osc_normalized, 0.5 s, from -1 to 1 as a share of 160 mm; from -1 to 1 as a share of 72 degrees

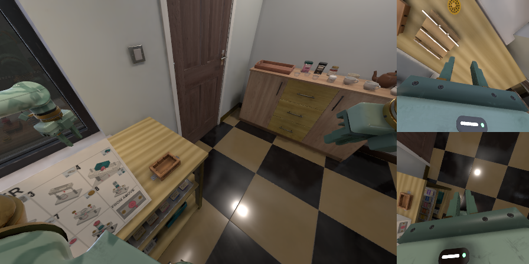R 479 -192 346, 48 10 -87, 18 -98 -1, 14. L 326 684 162, 2 0 -100, 97 23 2, 38. Base. Camera 148 31 570, 69 28 -67, 37 -93 0

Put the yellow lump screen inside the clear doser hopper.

[0.000, 0.000, 0.000, 0.000, 0.000, 0.000, 0.74, -0.392, 0.485, -0.357, -0.003, 0.003, 0.157, 0.30, 0.000, 0.000, 0.000]
